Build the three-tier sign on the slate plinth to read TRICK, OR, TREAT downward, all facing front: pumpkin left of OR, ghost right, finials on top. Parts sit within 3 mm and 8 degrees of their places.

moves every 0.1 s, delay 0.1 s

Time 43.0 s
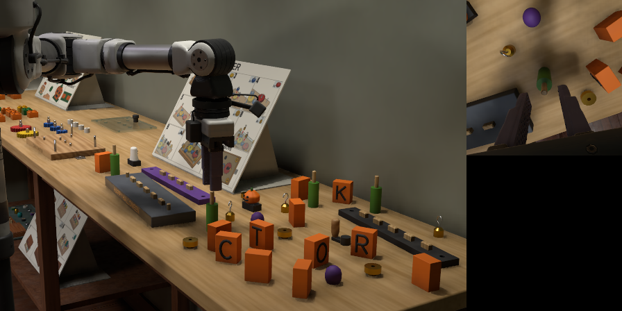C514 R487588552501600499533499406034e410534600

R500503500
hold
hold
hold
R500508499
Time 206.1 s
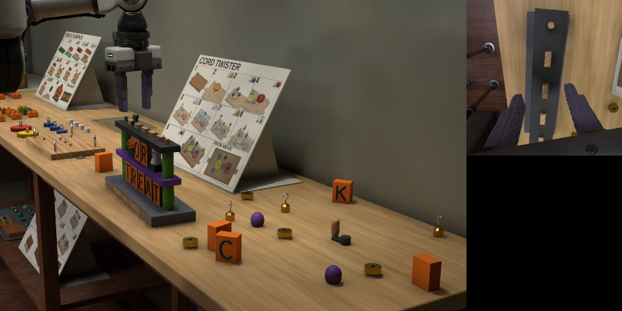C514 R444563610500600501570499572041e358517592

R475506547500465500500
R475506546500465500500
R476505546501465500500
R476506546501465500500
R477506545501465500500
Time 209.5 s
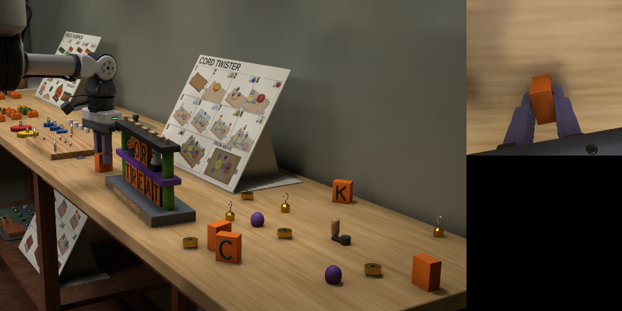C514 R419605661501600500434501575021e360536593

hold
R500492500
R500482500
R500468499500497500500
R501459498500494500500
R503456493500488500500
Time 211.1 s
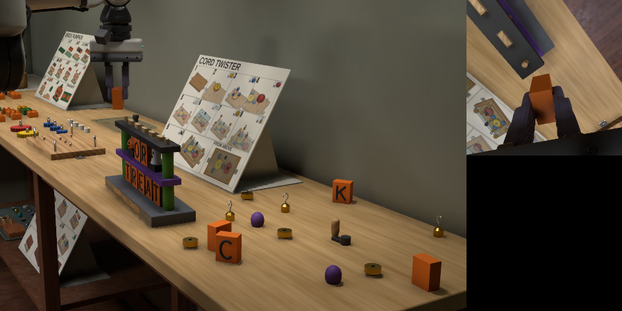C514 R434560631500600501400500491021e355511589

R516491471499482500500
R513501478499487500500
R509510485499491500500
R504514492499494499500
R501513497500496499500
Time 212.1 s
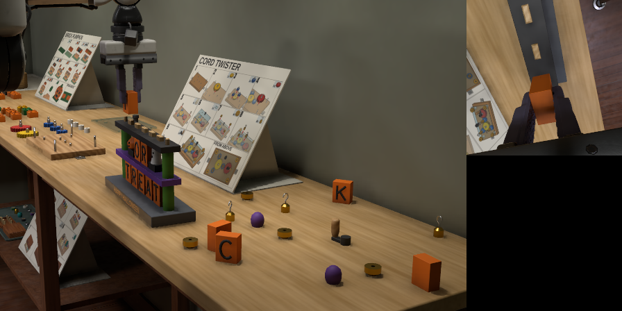C514 R442561616501600500410501457021e356507589

R501510500
R501512500
R500511500500501500500
R500509500
R500507500
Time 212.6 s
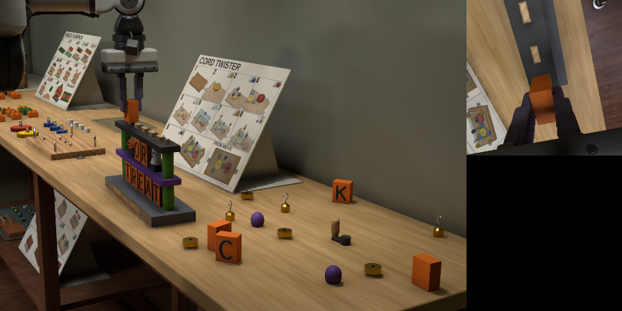C514 R442566616500600500409500458021e356509589

R500504500
hold
hold
R500501500500500500514
hold
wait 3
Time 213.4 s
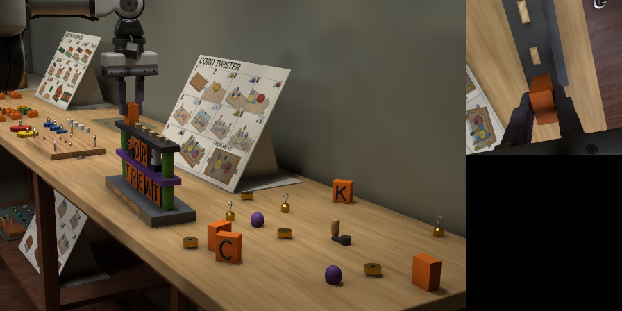C514 R442567616500600500409500458032e356510590

hold
R500495500
R500487501
R501479499
R504473496
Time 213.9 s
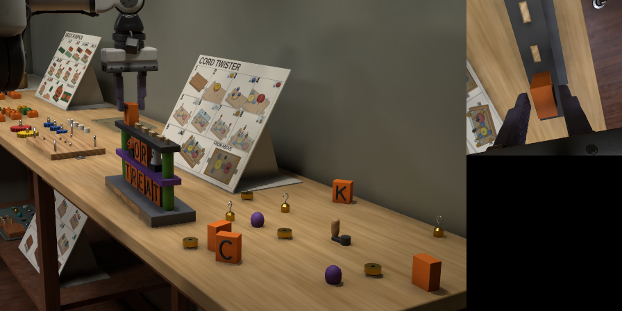C514 R442564616500600500409500458035e356509589

R513476488e510489503
R525485476e517491507
R535496466e525493511
R540504460
R543509458
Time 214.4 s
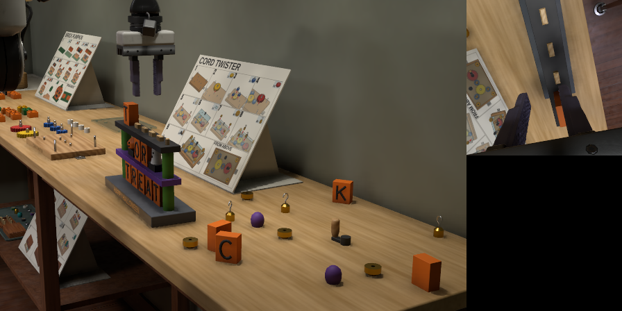C514 R454556604500600501409500458035e363503592

R543510457500499500500
R543510457
R543511458
R543511458
R543510458e552502506
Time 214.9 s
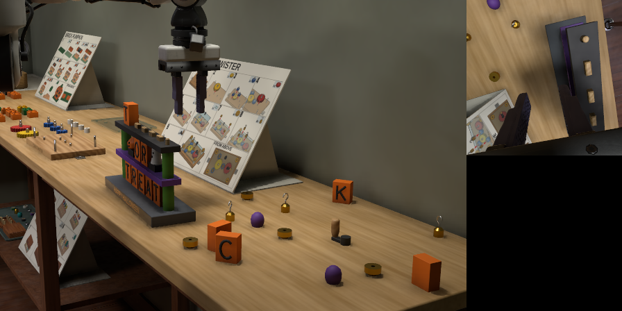C514 R478561580499600501410500457035e387500598

R543510458
R543511458
R543510458
R543510458
R543511458
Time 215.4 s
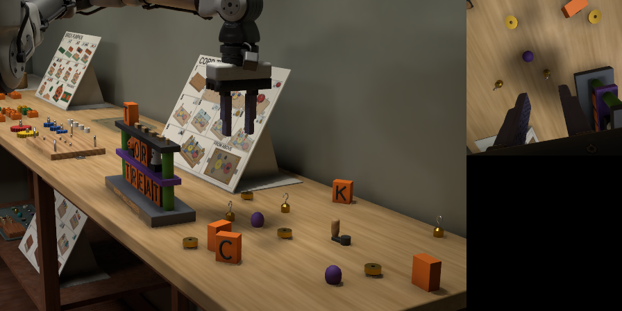C514 R501567557499600500410499457035e418500598

R543511458499500499500
R543510458
R542510458e552511475
R543510457e549511472
R543511458500499499500e548513468
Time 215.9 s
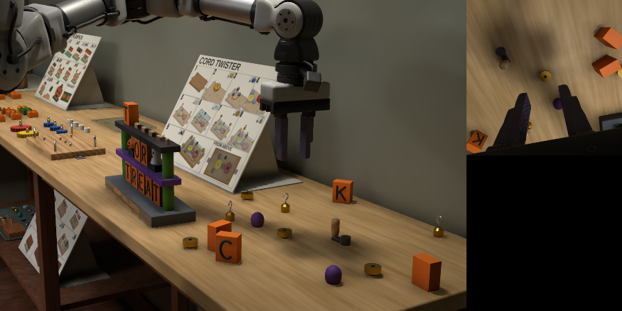C514 R524573534499600499410499457035e448503587

R543510458e545511464
R543511458e543512460
R543510458
R543511459
R543511459
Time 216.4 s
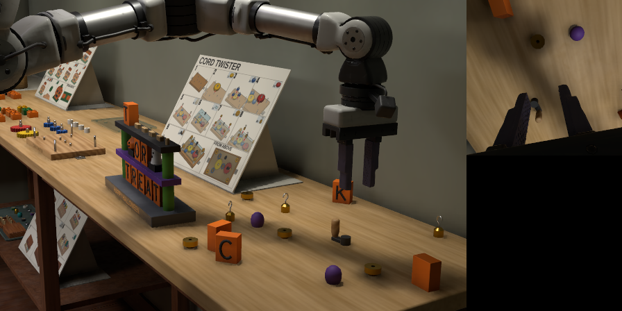C514 R548579511499600499410499456035e473510566

R542512460
R538513464
R530514471
R520514482
R510513492
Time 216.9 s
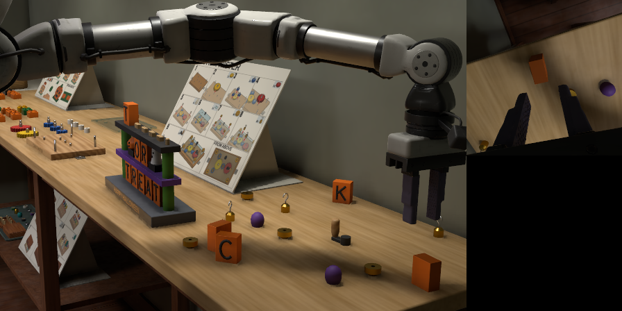C514 R567586491499600499410499456035e488519537

R504509499
R501505501
hold
hold
hold
R500507500
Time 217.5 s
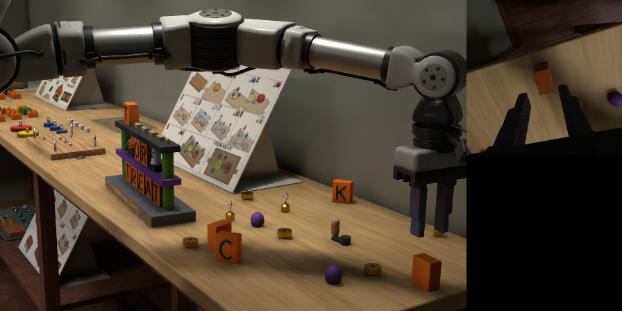C514 R568590490499600499410499456035e490522533

R500516500
R500528500
R500535501500499500500
R500529500
R500518500
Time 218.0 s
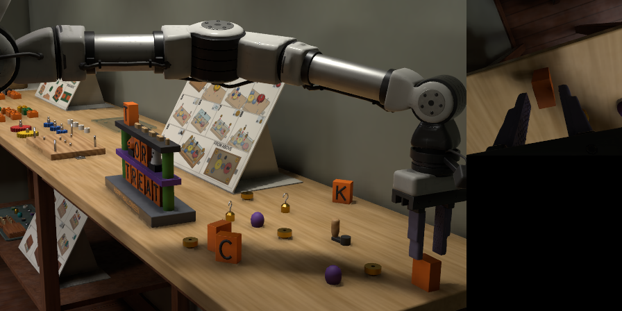C514 R569600490499600499410499456035e490527532

R500508500
R500503500
hold
R500500500500500500465
hold
hold
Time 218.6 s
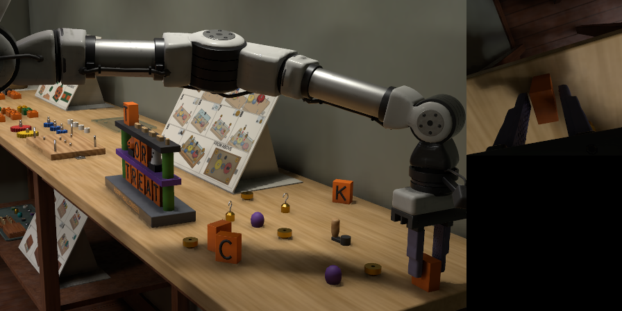C514 R569605490500600499410499456035e490530531

hold
hold
hold
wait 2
R500491500
R500480500500501500500
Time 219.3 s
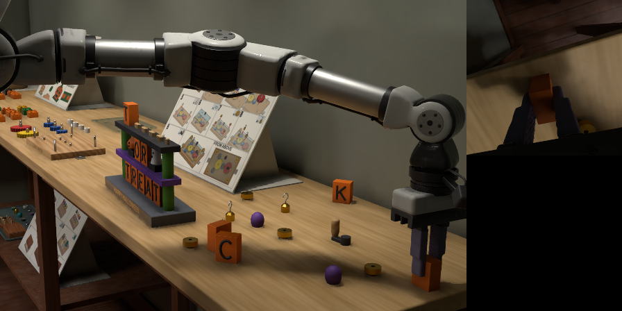C514 R569605490500600499410499456021e490530531

R499467501500503500500
R496460504500506500500
R484462515500513500500
R472468526500519500500
R463476535500523501500
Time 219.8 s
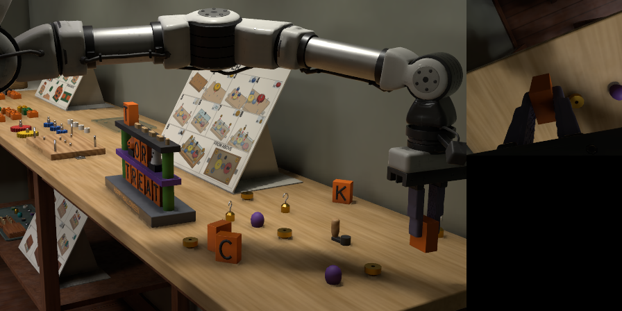C514 R566589493500600499406500466021e488520539

R459483539500527501500
R457486540500529501500
R457487540500530501500
R457488540500531501500e463494545
R458488539500531501500e461498542
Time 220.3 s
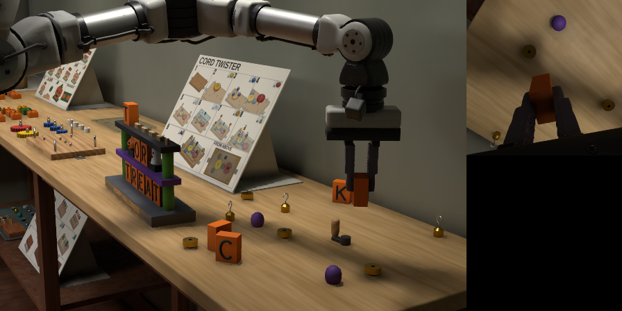C514 R544578513501600499401501515021e472510568

R459488539500532501500e459496538
R459488538500533501500
R459488538500533501500
R460488538500534501500
R460488538500534501500
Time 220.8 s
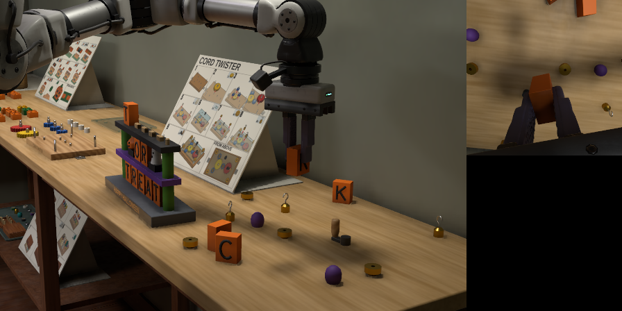C514 R521571534501600499428501569021e449508588

R460489538500534501500
R460489537499534501500e450505519
R460488537500533501500e450508516
R460488538500533501500
R460488538500533501500
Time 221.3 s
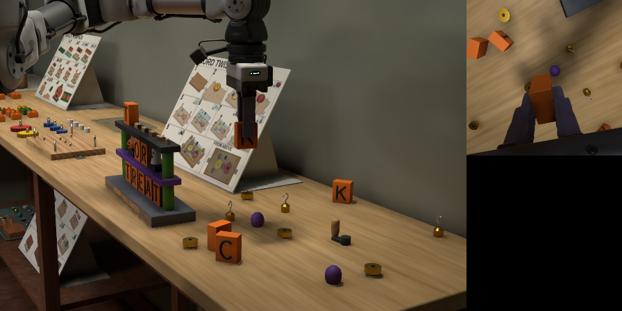C514 R500565555501600499483501599021e421509600

R459488538500533501500
R459488539500532501500
R459488539500531501500e449502498
R459487539500531501500e449493493
R458487540500530500500e448491489
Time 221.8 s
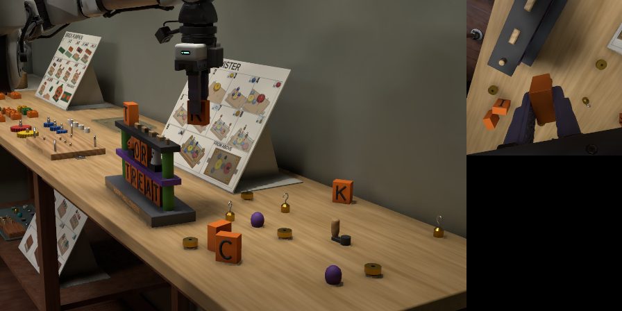C514 R478558576500600500543500590021e393512602

R457487540500529500500e450488485
R458487540500528500500e454489483
R459489539500525501500e460489482
R465494534500520501500e467495485
R472499526501515500500e477505490
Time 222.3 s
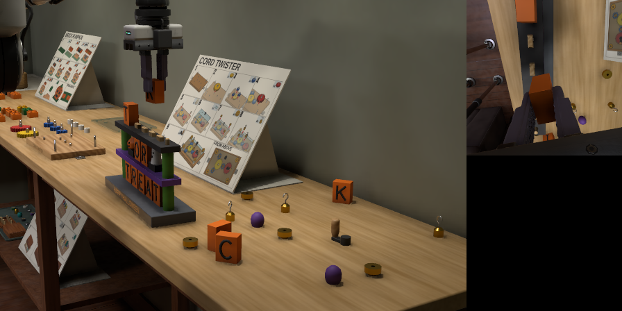C514 R455551597500600500583500556021e366507594

R483505516501509500500
R493508507500505501500
R499506502
hold
R500500500
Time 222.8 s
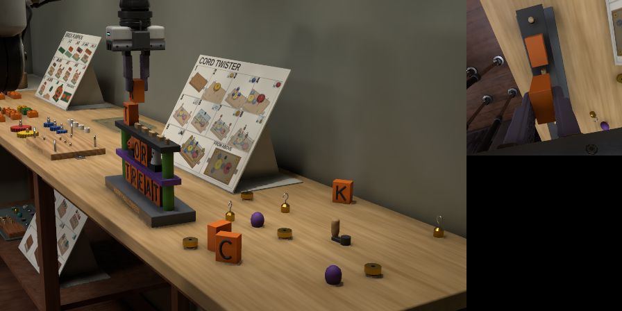C514 R447553605500600500591500542021e360510592

hold
R500502500
R500511500499500499500
R500522501
R500527501499500499500
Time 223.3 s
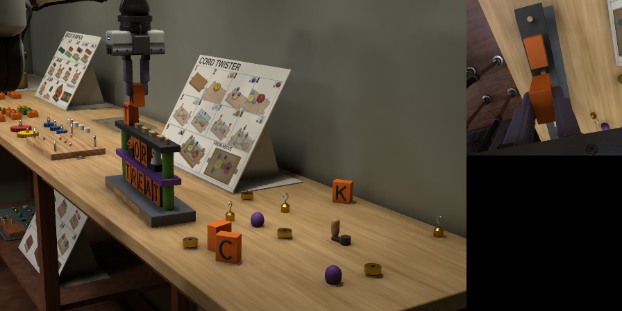C514 R447556605500600500591500542021e359511592

R500525500
R500520500
R500513500
R500506500
R500502500
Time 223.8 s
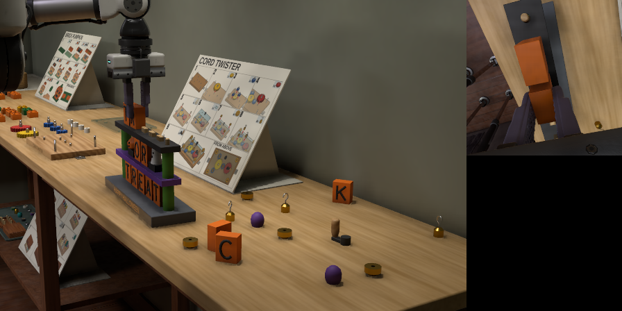C514 R447567606501600499591499542021e358517592

hold
hold
R500501500500500500514
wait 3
R500501500
hold
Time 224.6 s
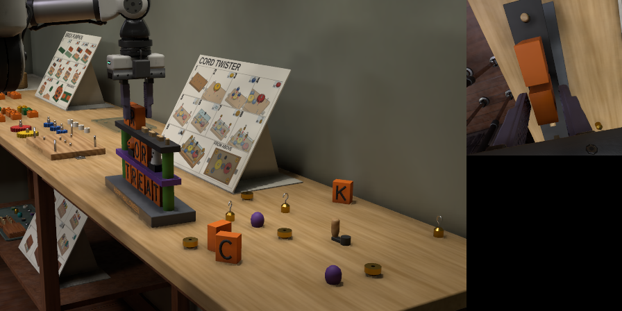C514 R447567605501600499591499542035e358517592

R500495500
R500486500
R501476500500501500500
R503467500501503500500
R511467499501505501515
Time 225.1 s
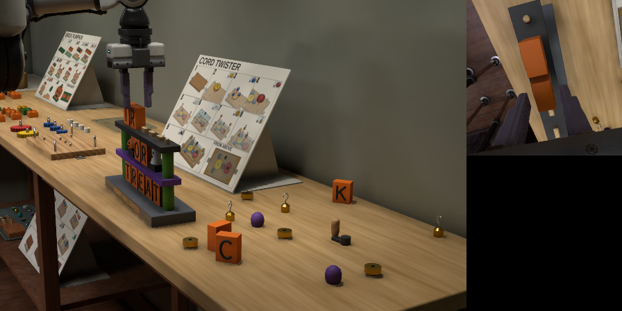C514 R447560606501600499591499541035e359515592

R521475498501506501500
R534488497502507501500
R546502496503509501500
R554513495504512501500
R558518495504514501500
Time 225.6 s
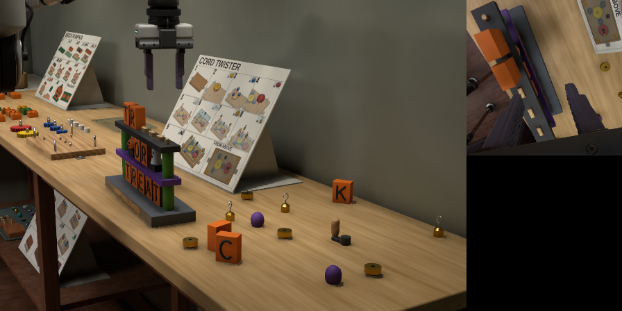C514 R464553604499600503596500527050e373508597

R560520494504514500500
R560522494505515500500
R560522495505516500500
R560521495505516499500
R560521495505516499500
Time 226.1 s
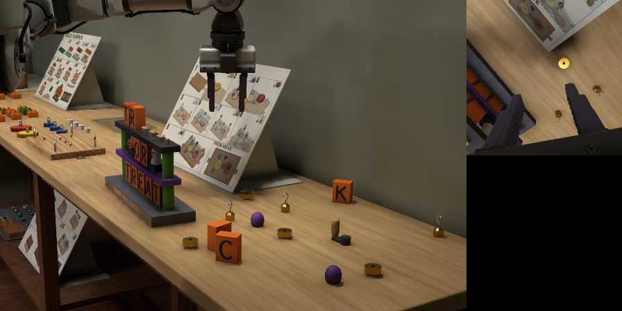C514 R497564601500599511600500499050e404510602

R560522495505516499500
R561522495505515498500
R561522495505514498500
R560521495505514498500
R560522494504513498500
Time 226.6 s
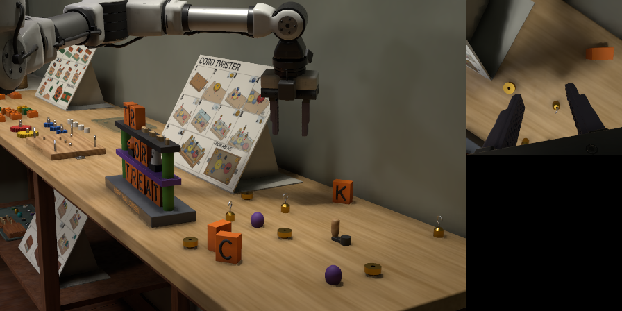C514 R530575598506598518596500472050e434516597

R555523495504511498500
R545522496503509498500
R530520498502507498500
R515517500
R505512501501501499500
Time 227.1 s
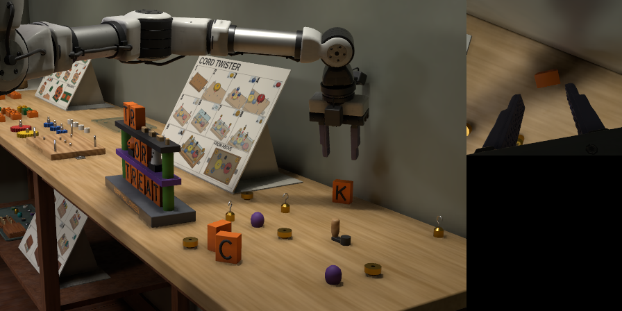C514 R553587595511597521590499456050e456523585

R501505501
hold
hold
R501508503
R503517506
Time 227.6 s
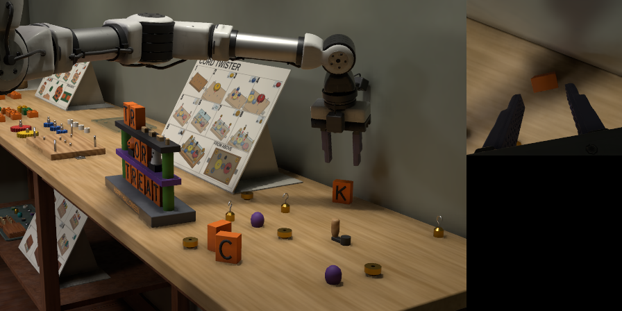C514 R554589595512597522590499456050e457525585

R503528506
R502534505
R502529503
R501518501
R500509500
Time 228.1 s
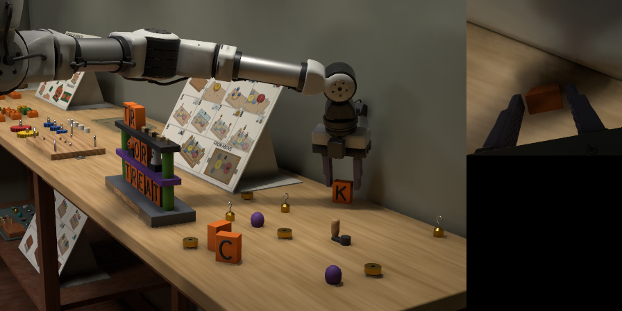C514 R556603598512597522590499456050e459532583

hold
hold
R500499500500500500460
R500499500500500500460
R500500500500500500460
hold
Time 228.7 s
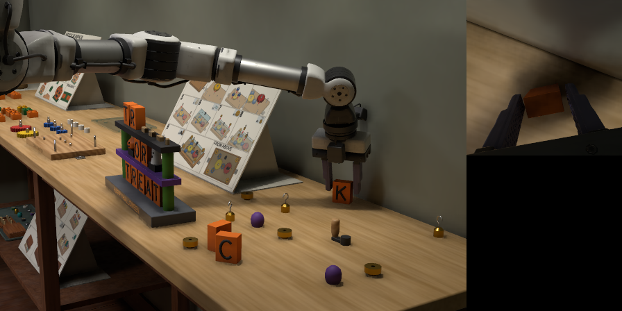C514 R555605598512597522590499456050e460533583

hold
R500500500500500500460
hold
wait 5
R500492500
R500483500
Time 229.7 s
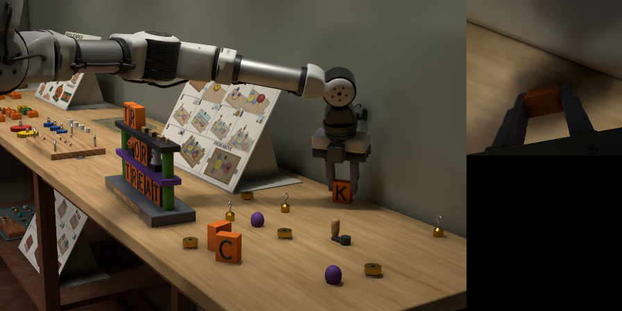C514 R555605598512597522590499456037e460533582

R499472500500501500500
R498466499
R491465498500503500500
R481470495500505500500
R467473492500507500500e466487523
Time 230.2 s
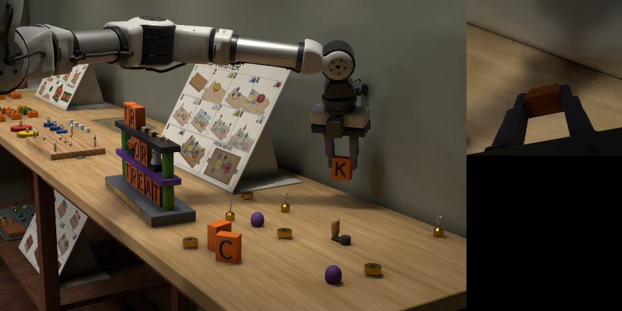C514 R554590597513597522588499453037e456525585

R455475489500509501500e455487526
R448479488499510501500
R446482486499511501500
R445483486499511501500
R445483486500512501500
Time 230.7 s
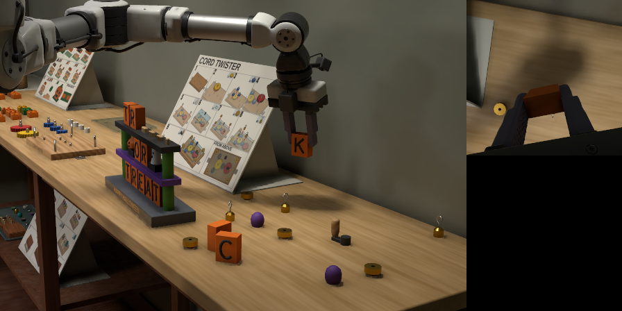C514 R530577592517597520579499439037e432517598

R445483486500513500500
R445483486499513500500
R446482486499512501500
R446482486499512501500e446495498
R446483486500512501500e446498495
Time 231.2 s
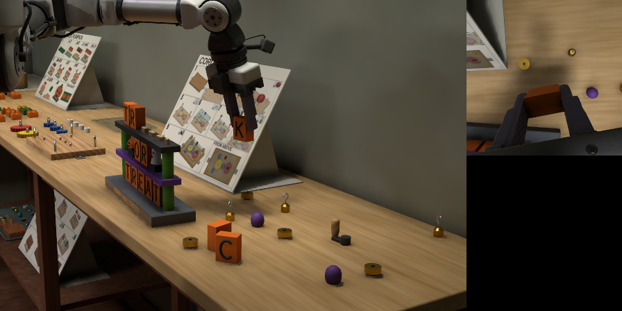C514 R500567584521596516563499422037e402511602

R446483486500511501500e445500492
R447484486499510500500
R451487487499509500500
R460492490499506501500
R470498493499504501500
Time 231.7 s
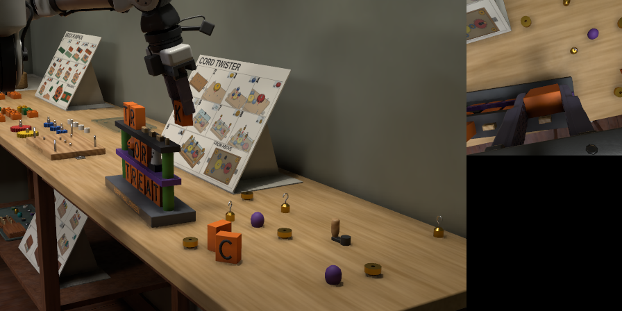C514 R471558577524596513546500411037e371511597

R483504496500503500500
R493508498
hold
hold
hold
